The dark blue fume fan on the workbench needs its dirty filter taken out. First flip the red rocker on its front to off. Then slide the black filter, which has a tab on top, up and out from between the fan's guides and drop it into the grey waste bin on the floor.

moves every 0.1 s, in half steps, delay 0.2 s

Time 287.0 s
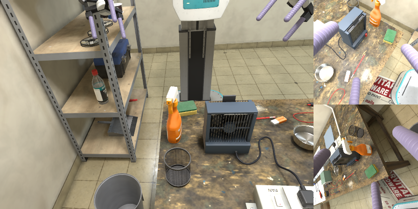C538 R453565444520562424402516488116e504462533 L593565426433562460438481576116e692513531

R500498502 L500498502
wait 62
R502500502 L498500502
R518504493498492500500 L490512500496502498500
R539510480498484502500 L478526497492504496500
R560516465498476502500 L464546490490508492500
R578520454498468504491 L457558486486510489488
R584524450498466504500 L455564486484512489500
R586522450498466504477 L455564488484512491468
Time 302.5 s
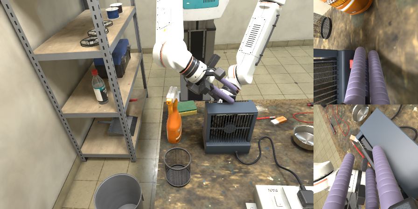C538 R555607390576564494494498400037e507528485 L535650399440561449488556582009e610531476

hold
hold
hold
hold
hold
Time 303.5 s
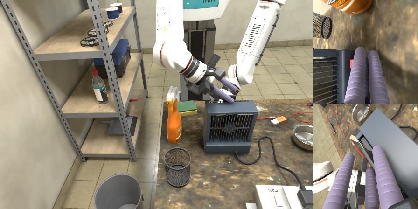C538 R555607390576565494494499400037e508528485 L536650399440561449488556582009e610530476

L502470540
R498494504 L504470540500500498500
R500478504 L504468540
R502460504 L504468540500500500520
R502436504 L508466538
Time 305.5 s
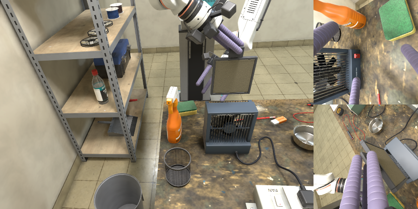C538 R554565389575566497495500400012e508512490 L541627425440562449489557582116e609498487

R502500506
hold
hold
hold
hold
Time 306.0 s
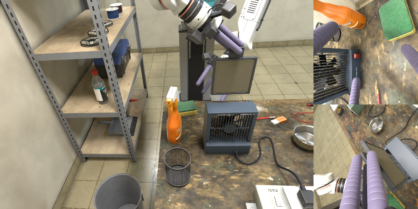C538 R554565389575566497495500400012e508511490 L541627425440562449489557582116e609498487

hold
hold
hold
hold
hold
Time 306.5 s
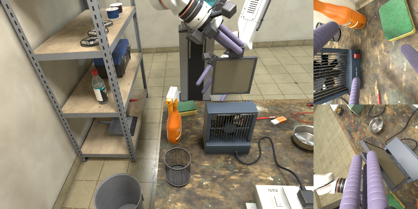C538 R554565389575566497495500400012e508511490 L541627425440562449489557582116e609498487

hold
hold
hold
hold
hold
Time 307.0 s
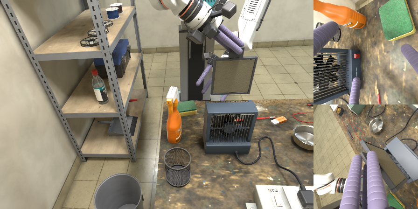C538 R554565389575566497495500400012e508511490 L541627425440562449489557582116e609498487

hold
hold
hold
hold
hold
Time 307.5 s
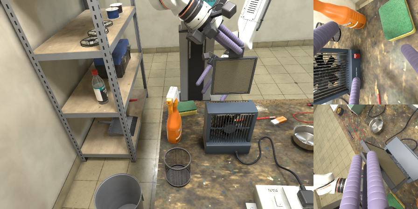C538 R554565389575566497495500400012e508511490 L541627425440562449489557582116e609498487

hold
hold
hold
R482486501500506500500
R458474496500512500500
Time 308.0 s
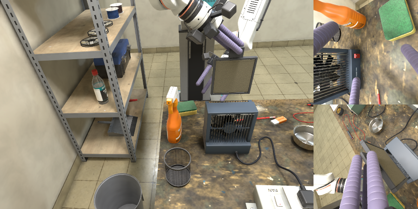C538 R554565389575566497495500400012e508511490 L541627425440562449489557582116e609498487

R432460493500518500500
R414458492500522500500
R402458489500526500500
R402464489500526500500
R398472491500528500500
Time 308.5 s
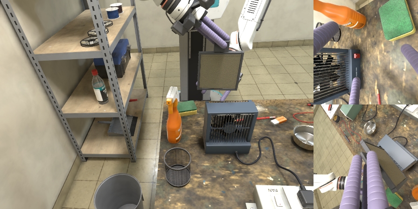C538 R541558387574565487482500402012e505503493 L541627425440562449489557582116e609498487

R398478493500530500500
R396488493500530502500
R396496495500530502500
R396508497498530500500 L502498502
R398516499498532500500
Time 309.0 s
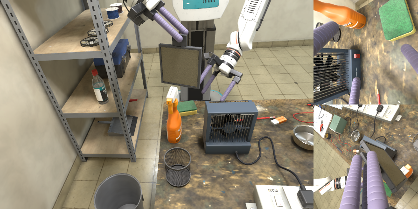C538 R512552384568565467457500410012e498493498 L540627425440562449489557582116e609498487

R398526499500532502500
R402536501500532502500
R408546506500532500500e474502499
R412554508500532500500
R418562508500530502500
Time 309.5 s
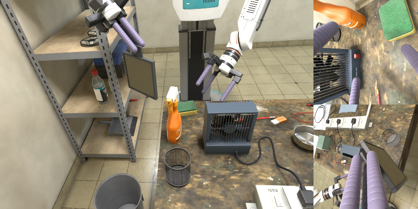C538 R486557383557565450434500425012e492489501 L541627425440562449489557582116e609498487

R424570508500528502500
R430574509498528500500
R433578511498528500500
R439582511500528502500
R445586511500526502500
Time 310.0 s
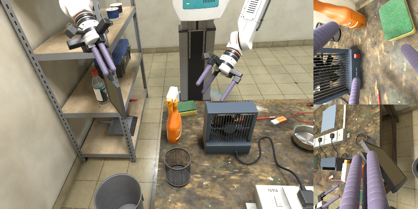C538 R460576385540564435414500448012e486491499 L541627425440562449489557582116e609498487

R451590514500524500500
R453590514500524500500
R457592512500524502500
R463594512500522502500
R467594512498520500500
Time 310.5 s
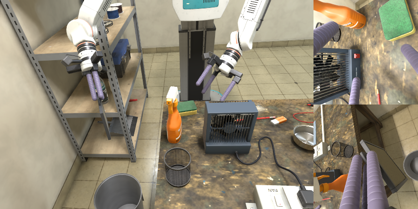C538 R445601387523565427404501470012e480500495 L541627425440562449489557582116e609498487

R469594513498520500500
R473596513500520502500
R477598511500520502500
R479598511498520500500
R481598511498518500500
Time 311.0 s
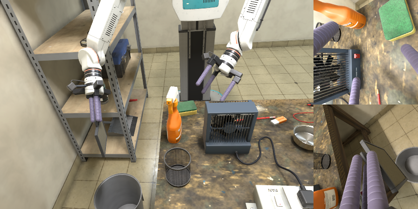C538 R435629390508564424401500490012e477516488 L540627425440562449489557582116e609498487

R483598511500516502500
R488600509500516502500e498596490
R490600508498516500500e496598496 Le502506496
R490598510498516500500e498604500
R492600510498516502500e500604508
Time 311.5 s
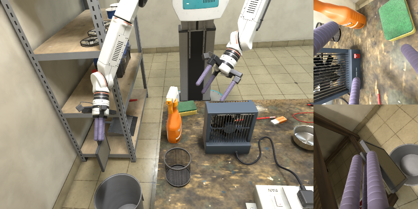C538 R429657393495564424400500506012e477539484 L541627425440562449489557582116e609498487

R496600508500514502500
R498598506500514500500
R498596506498512500500
R500584504498510500500
R502568504498508500500
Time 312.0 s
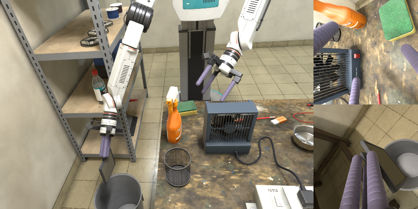C538 R426686395484564425402500520012e476566487 L541627425440562449489557582116e609498487

R504548502
R504532502500502502500
R502514500500502502500
hold
R504494502
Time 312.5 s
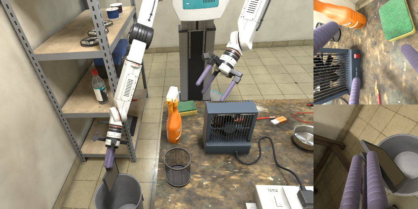C538 R426704395480564426404500526012e474588496 L540627425440562449489557582116e610498487

hold
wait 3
R502494502
R502494500
hold
hold
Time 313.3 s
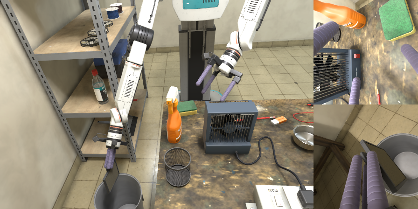C538 R426705395479564426404500527012e474589497 L541627425440562449489557582116e610498487

hold
R502496502500500500540
hold
hold
hold
hold
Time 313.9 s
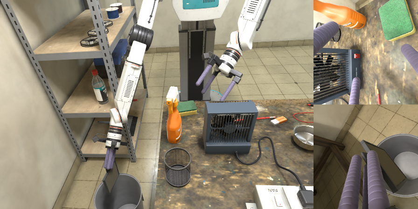C538 R426705395479564426404500527023e473589497 L541627425440562449489557582116e610498487

hold
R506486506500500500540
R507468514500500500540
R507450518500500500540e520436463
R507442522500500500525e520428465
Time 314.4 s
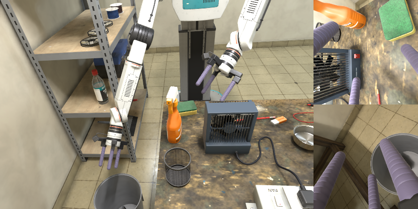C538 R426703395479564426404500527082e474588496 L540627425440562449489557582116e610498487

R509436524e522426469
R509428526
R509424526
R509436524
R505454518
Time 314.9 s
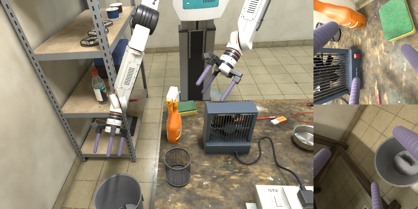C538 R428686401479564426404500527116e482566486 L540627425440562449489557582116e610498487

R504476510
hold
R502496500
hold
hold
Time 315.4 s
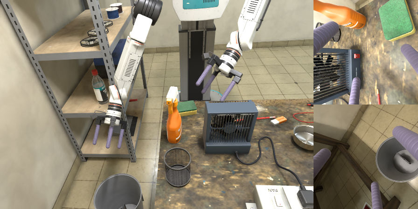C538 R429679405479564426404500527116e486555484 L540627425440562449489557582116e609498487

hold
hold
hold
hold
hold
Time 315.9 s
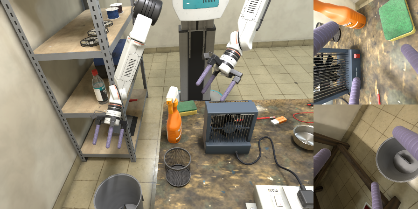C538 R429678404479564426404500527116e486555484 L541627425440562449489557582116e609498487

hold
hold
hold
hold
hold
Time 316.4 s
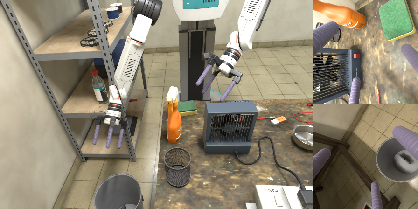C538 R429678404479564426404500527116e486555484 L541627425440562449489557582116e609498487

done
